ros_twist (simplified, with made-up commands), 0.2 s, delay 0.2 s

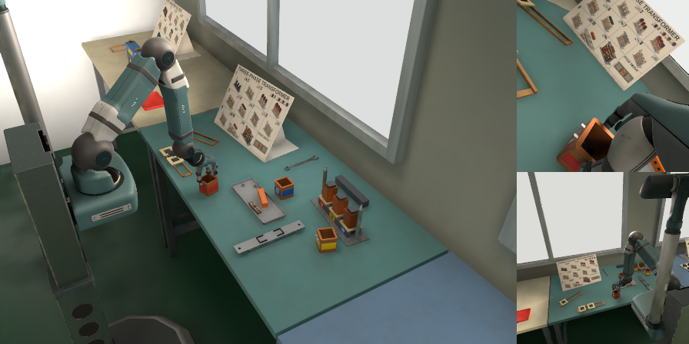R 465 162 908, 0 1 -100, 94 33 0, 35, tips 17 13 125, 14 81 125, 6 44 63. Base. Camera -70 -1201 1994, 39 71 -59, 87 -49 -1

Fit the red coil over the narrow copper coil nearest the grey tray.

twist: {linear: {x: -0.004, y: 0.002, z: -0.001}, angular: {x: -0.52, y: -0.35, z: 0.83}}
gripper: {position: 0.020}
thumb: {thumb_x: 0.000, thumb_y: 0.000, thumb_z: 0.000}
index: {index_x: 0.000, index_y: 0.000, index_z: 0.000}
middle: {middle_x: 0.000, middle_y: 0.000, middle_z: 0.000}
cmd_vel: {linear: {x: 0.000, y: 0.000}, angular: {z: 0.00}}
